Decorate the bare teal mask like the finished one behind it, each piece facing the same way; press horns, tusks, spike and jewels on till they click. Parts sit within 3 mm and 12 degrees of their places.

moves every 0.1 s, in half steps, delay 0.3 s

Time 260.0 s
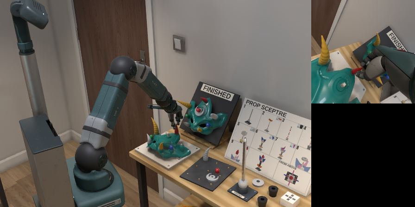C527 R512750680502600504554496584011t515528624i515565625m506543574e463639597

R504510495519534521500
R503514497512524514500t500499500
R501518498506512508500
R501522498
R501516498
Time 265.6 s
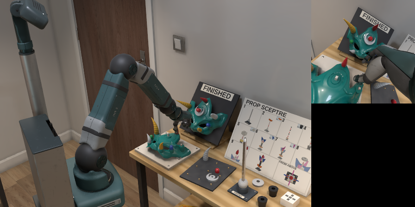C527 R519749664492598521582495557032t515514624i515579625m507544574e464634589

R545532397477486480500
R546532395476488482500
R548532396476488482500
R547532398476488482500
R544532401476488484500
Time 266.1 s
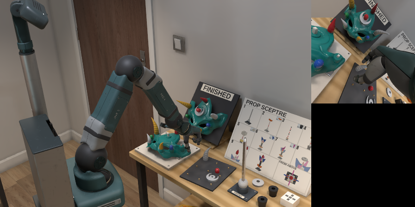C527 R531757637509600501572493569032t515514624i515579625m507544574e470634583

R542530408477488486500
R533522429482492490500
R522514450487494494500
R511508472493496496500
R507504485
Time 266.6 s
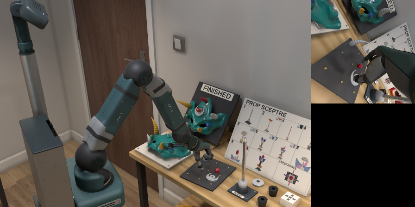C527 R542765613523596483564498577032t515514624i515579625m507544574e478636577

hold
R503500497500500500500
R501500498
hold
hold
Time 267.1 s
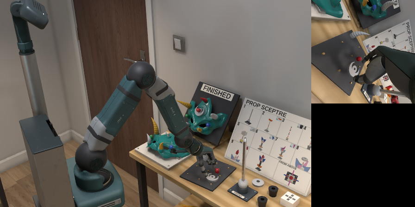C527 R544767608526594479562500578032t515514624i515579625m507544574e480637575

R501512498500502500500
R503524497
R506534495500502500500
R506534495500502500500t500501500
R504528495t500505500i500496500m500500499
R503518497500502500500t500503500i500497500m500500501
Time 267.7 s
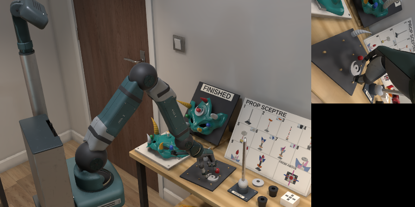C527 R545770607526594479563500578032t515514624i515579625m507544574e482639575

R501510498t500504500i500496500m499500500
R500504500t501500500i500499500m500500501
Rt500499500
Rt500504500i500495500
hold
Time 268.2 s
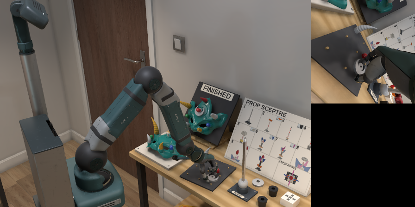C527 R546775606525595479564500577027t515517624i515576625m506544574e486643577

Rt500505500
Rt500505500i500495500
Rt501503500i501497500m500500499
Rt501506499i501493499m500500497
hold
Rt501507499i501492499m500500497
Rm500500497
hold
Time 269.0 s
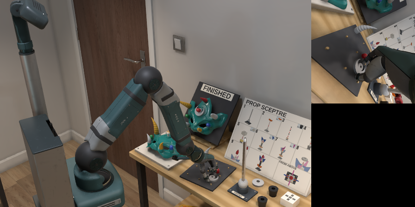C527 R546775606525594479564500577022t514521625i515572626m507544574e486643577

Rm500500497
R498494499
R495482503m500500497
R486476512500496500500
R467486525500492500500m500500497
R451496535500488500500
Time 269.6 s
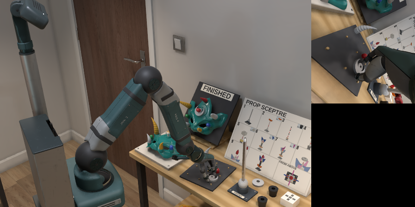C527 R545774606525595479564500577021t515521625i515571626m507544567e486643577

R445500539500486500500
R449502536500486500500
R459508529500490500500
R473514519499494502500
R488518511501500503500
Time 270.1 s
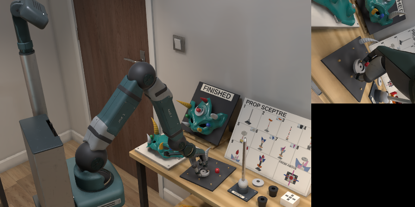C527 R535772613527594482556500583021t515521625i515571626m507544564e481639579

R498514506505506506500
R502508501507516511500
R503500499512524516500
R503500499517532520500
R504500499521538521500
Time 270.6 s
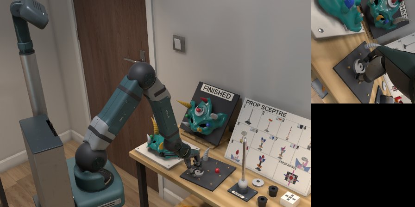C527 R531775617526595483555500584021t515521625i515571626m507544564e480641583

R503500497521540521500
R503500497521540519500
R501502496524540516500
R503502497525542514500t500505499i500495499m500500501
R501502496527542513500m500500502
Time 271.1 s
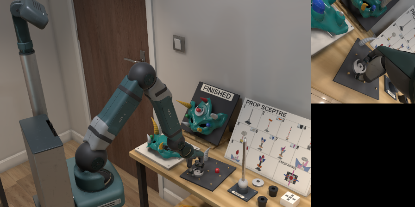C527 R531775617504600494579500562021t515521625i515571626m507544564e481640581

R501502496528540511500t501505499i500496499
R499502496529538509500m500500502
R499502496529536507500
R499502496527534507500i501495499
R499504496524528503500m500500501
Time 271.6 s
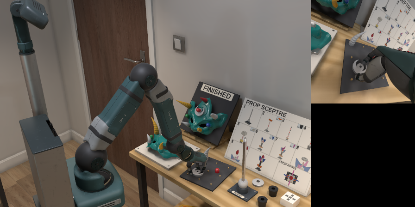C527 R531775617494598519596500530021t514521624i515572625m507544566e482641580

R499502496518520502500
R499502497512512502500
hold
hold
hold
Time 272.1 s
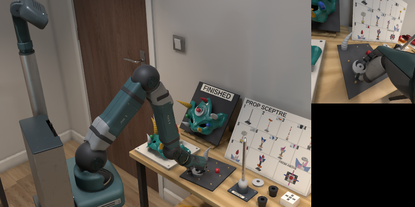C527 R530775617498592539600500505021t515522624i515572625m507544568e484643580

R501484498
R499466497
R494448506498496499500
R484442522496488499500
R471448552492478498500
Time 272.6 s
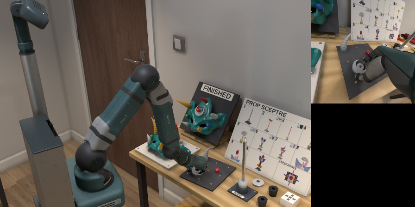C527 R530773617498591540600501504021t515521624i515572625m507544568e483642580

R461460578490468497500
R454468590489464496500
R451468594489462496500
R449466595489464496500t500505499i501494499
R448464597490464497500
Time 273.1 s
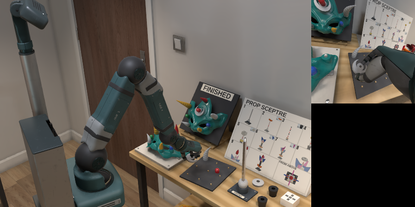C527 R525762626494593535598499518021t515521624i515572625m507544568e472633578

R448466599489464496500t500506499i501493499m500500499
R448466599489462494500t500507499i500492499m500500498
R449468595491464495500
R451470587493470496500m500501498
R460476567495476496500
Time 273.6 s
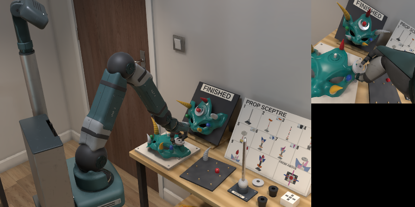C527 R512753651487597521586500552021t515521624i516571625m507544567e463631583

R473484546497484497500
R484492524498492499500t500506499i501494499
R492496512t500505499i501496499m500499501
Rm500499502
hold
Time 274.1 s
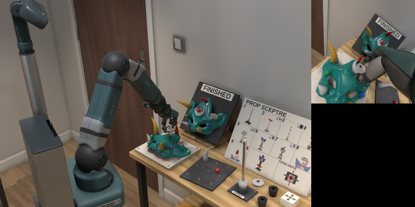C527 R502747668488598512572500569021t515521624i515571625m507545565e457631588

Rm500500502
hold
hold
R497512497502502501500
R494522494504502501500
R494526494504502501500
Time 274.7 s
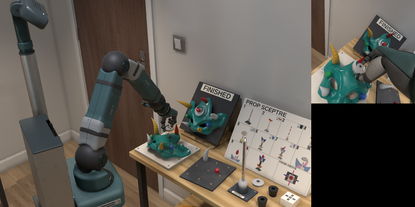C527 R502746669487598512572501569021t515521624i515572625m507544568e457631589

R497520497502502501500
R500514500
R500510500
R500510500
R500508500
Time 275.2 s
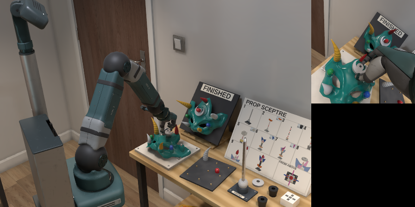C527 R501751668487598514573500568021t515521624i515572625m507544568e458633591

R500504500
hold
hold
R500506500
R500514500
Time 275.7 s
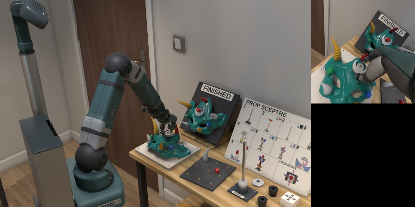C527 R501753668487598514573500568021t514521624i515572625m507544568e459634592

R500516500
R500512500
hold
hold
hold
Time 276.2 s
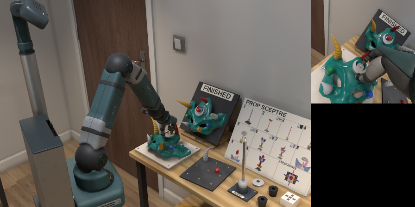C527 R501755668487598514573500568021t514521624i515572625m507544568e460635593

Rt500502500i500497500
Rt500499500i500499500
Rt500498500i500502500
Rt500496500i500504500
Rt500495500i500506500m500500502
Rm500500504
Rt501498500m500500505
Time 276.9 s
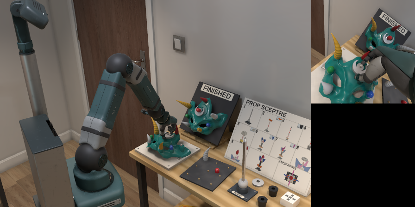C527 R501756668487598514573500568024t514519624i515573625m507544568e460635593

hold
Rm500500502
hold
Rm500500501
hold
hold
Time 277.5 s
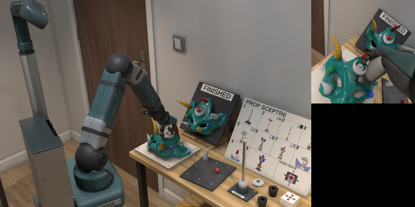C527 R501756668487598514573500568031t515515624i515578625m507544574e460635593

R499480496
R504462489500502500500t500505500i500495500
R517460474503510503500
R534476460505520506500t500505500i500495500
R547496450506528508500t500504500i500495500
R556512444507534511500t500504500
R561518442509536511500t500501500
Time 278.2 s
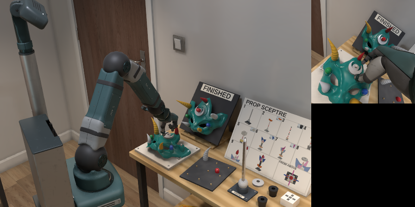C527 R502750665487598516576500564025t515519624i515574626m507544574e458632589

R561520440509536511500t500506499i501493499m500500498
R559520439508534509500t500501500i500498500m499500500
R559520439508534509500i500501500
R561520440510534509500
R561520440510536509500m500500501
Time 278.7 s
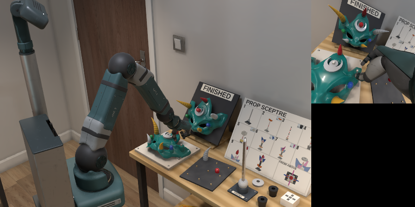C527 R515752653484595526591504542018t515523624i515568625m507544573e463631585

R559522439510536507500
R559522439510534507500
R560520437510534507500
R560520437510536507500
R560520437513536506500
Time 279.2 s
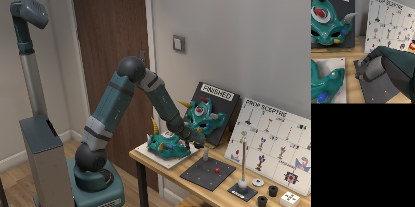C527 R530757639486591539599510513018t515524624i515569625m506544574e472634581

R559522439511534506500
R559520441511532506500
R551518445509530505500
R539512458508522502500
R526510471506514502500
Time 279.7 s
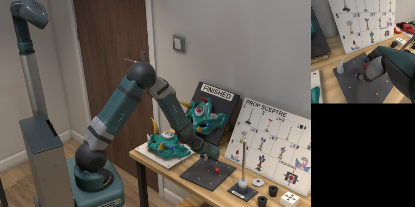C527 R546763623495585552597517481018t515524624i515569625m506544574e480638577

R516504482502508501500
R507502490502504501500
hold
R501500498500500500500
hold
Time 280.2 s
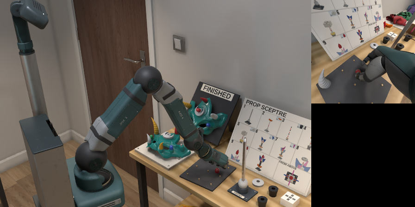C527 R554766615501582557592521467018t515524624i515569625m506544574e486641574

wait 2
R499512504
R500526506
R499536510500498500500
R499534510t500501500i500499500
R499528508500498500500t500504499i500496499m500500499
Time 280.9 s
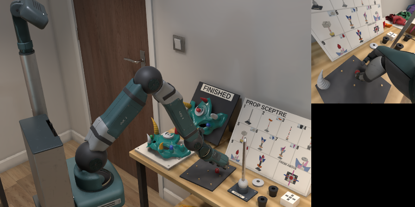C527 R554766615502582557592521467018t515524624i515569625m506544574e486642574

R501518504t500503500i500497500m500499500
R501510503t500503500i500497500
Rt500506499i500494499m500500497
Rt500501500i500499500m500501500
Rt500504499i500496499m500500499
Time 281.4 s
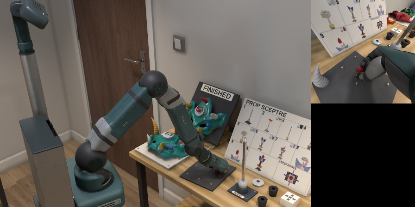C527 R554774617501582557593521469014t515526624i516567625m506544574e491647577

Rt501507498i501493498m500500497
hold
Rm500500497
Rm500500497
Rt500505499i501494499m500500497
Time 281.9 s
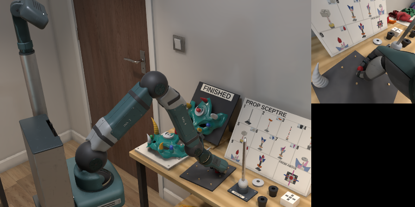C527 R554774617501582557593521469007t516531623i516562624m506543572e491648577

Rm500500497
R500496500t500506499m500500497
R500484500t500507499i500493498m500500497
R497470503
R485458514500496500500t501508498m500501498
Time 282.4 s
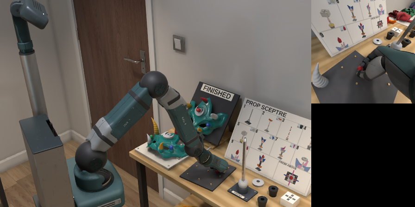C527 R554774617501582557593521469006t516531623i516562625m506544567e491648577

R469454530500490500500
R449458553500484500500
R436464570500480500500
R429468578500478500500
R426470581500478500500
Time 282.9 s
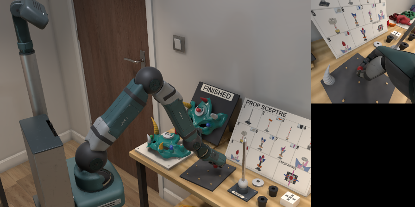C527 R552768619500582557593521470006t515532624i515561625m506544563e485642576

R424470581499478502500
R424468581500478500500
R424468581500478500500
R423470583500476500500
R423470583500476500500
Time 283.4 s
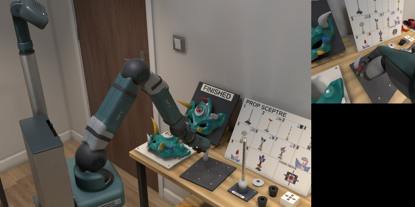C527 R533758638489582556597521489006t515532624i515561625m506545563e474636582

R424470581502478501500
R428470576502480501500
R436474568500482500500
R451482549499486502500
R466488533500492500500
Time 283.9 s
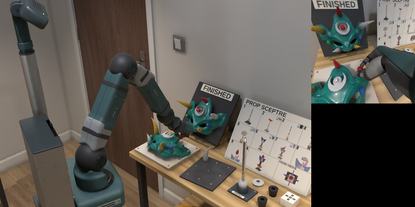C527 R514750658478582552597521509006t515532624i515561625m506545563e463632586

R481492519500496500500
R491496510500498500500
hold
R497500501
hold
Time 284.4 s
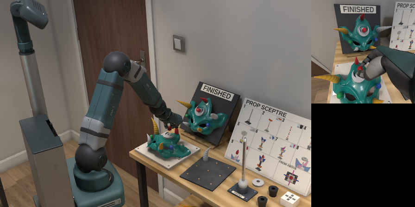C527 R504746669472582550596521519006t515532624i515561625m506545563e458631588

hold
hold
R497510497503500499500
R491522495503498497500
R491526495
R496520499
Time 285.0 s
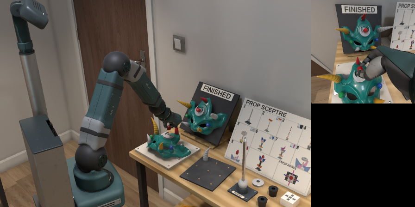C527 R503746670472582550596521520006t515532624i515561625m506545563e458631588

R500514500
R500510500
R500506500494494498500
R499502502489488496500
R501500504481480494500
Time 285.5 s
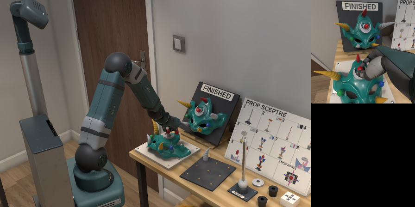C527 R502751669472582550596519521006t515532624i515561625m506545563e459633591

R501500504475472494500
R500500506473466492500
R500500506474464490500
R500500506476462488500
R500500506478460489500
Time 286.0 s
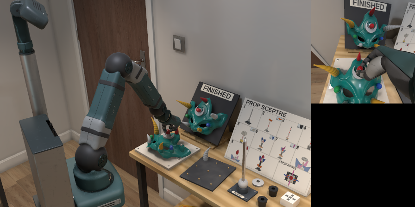C527 R502751669470588536593519531006t516532624i515561625m506545563e460634591

R498500506481460488500
R498500506481458486500
R496498505483458486500
R496498505485458487500
R496498505488460486500
